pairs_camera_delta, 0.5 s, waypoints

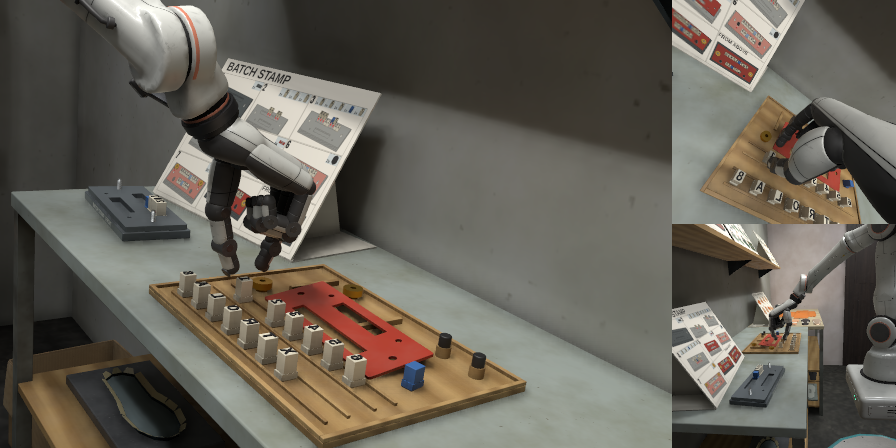R -108 45 972, -11 96 27, 81 -7 58, 8, tips 29 44 177, 30 90 179, 7 58 91, -14 54 83, -30 53 77. Base. Camera 388, 12 -95 -27

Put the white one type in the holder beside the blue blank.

position x=-5 y=+25 z=+5 rotation rx=+0.1 ry=-0.5 rz=-0.1 grip=+1 thumb thumb_x=+1 thumb_y=+0 thumb_z=+0 index index_x=+0 index_y=+0 index_z=+0 middle middle_x=+0 middle_y=+0 middle_z=+0 ring ring_x=+0 ring_y=+0 ring_z=+0 little little_x=+1 little_y=+0 little_z=+1 | base forward=+0 left=+0 turn_left=+0.0
